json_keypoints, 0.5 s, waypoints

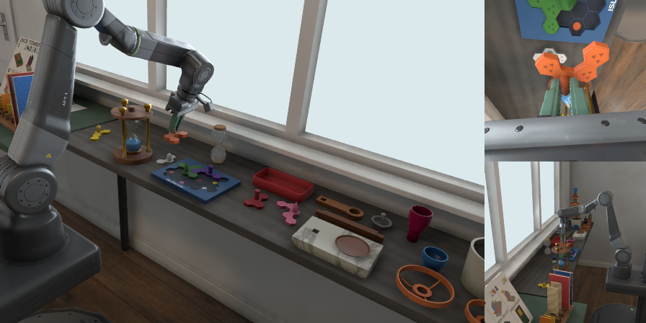R 533 -32 154, -5 37 -93, -99 -13 0, 12. Base. Camera -320 -842 604, 77 48 -43, 57 -82 9
{"arm": {"points": [538.4, -77.1, 265.0, 548.6, -30.2, 153.8, 516.9, -34.5, 153.7]}, "base": [0.0, 0.0, 0.000]}

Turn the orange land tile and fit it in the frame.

{"arm": {"points": [520.8, -92.4, 197.9, 516.8, -46.8, 86.5, 497.7, -53.0, 86.5]}}
